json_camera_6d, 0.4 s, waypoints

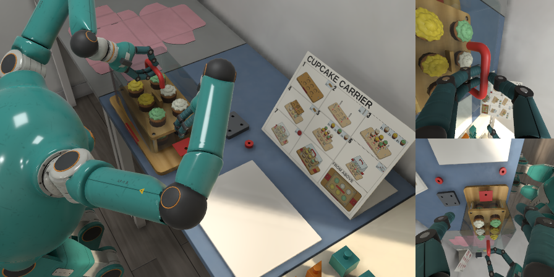R -19 -46 1152, -19 40 90, -85 38 -35, 110, tips 0 -64 146, 12 63 147, -12 63 147. L -168 -216 1301, 65 13 74, 53 -78 -33, 10, tips 0 13 145, 12 -14 147, -12 -14 147. Base. Camera 1044, -1 -69 -73
{"right": {"position": [-0.019, -0.046, 1.152], "rotation": [0.484, 0.833, -0.268, -0.854, 0.383, -0.352], "gripper": 0.110, "thumb": [0.000, -0.064, 0.146], "index": [0.012, 0.063, 0.147], "middle": [-0.012, 0.063, 0.147]}, "left": {"position": [-0.168, -0.216, 1.301], "rotation": [-0.537, -0.612, 0.580, 0.532, -0.780, -0.331], "gripper": 0.010, "thumb": [0.000, 0.013, 0.145], "index": [0.012, -0.014, 0.147], "middle": [-0.012, -0.014, 0.147]}, "base": [0.000, 0.000, 0.000]}

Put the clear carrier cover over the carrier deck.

{"right": {"position": [-0.019, -0.046, 1.152], "rotation": [0.484, 0.833, -0.268, -0.854, 0.383, -0.352], "gripper": 0.110, "thumb": [0.000, -0.064, 0.146], "index": [0.012, 0.062, 0.147], "middle": [-0.012, 0.063, 0.147]}, "left": {"position": [-0.170, -0.214, 1.304], "rotation": [-0.537, -0.610, 0.582, 0.539, -0.779, -0.320], "gripper": 0.000, "thumb": [0.000, -0.009, 0.133], "index": [0.012, 0.006, 0.138], "middle": [-0.012, 0.005, 0.138]}, "base": [0.000, 0.000, 0.000]}
